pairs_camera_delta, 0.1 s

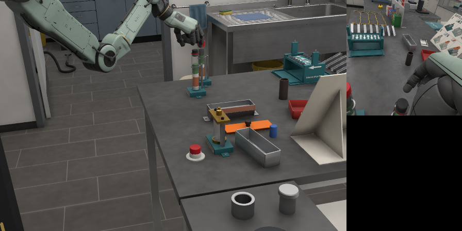R 76 -303 1701, 21 67 71, 92 12 -38, 37, tips 20 17 148, 20 95 150, 8 52 88, -14 48 79. Base. Camera 647, -5 -91 -41

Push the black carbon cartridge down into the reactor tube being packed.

position x=-8 y=-3 z=+4 rotation rx=-6.8 ry=-1.6 rz=+3.8 grip=+1 thumb thumb_x=+0 thumb_y=-1 thumb_z=+0 index index_x=+0 index_y=+1 index_z=+0 middle middle_x=+0 middle_y=+0 middle_z=+2 ring ring_x=+0 ring_y=+0 ring_z=+1
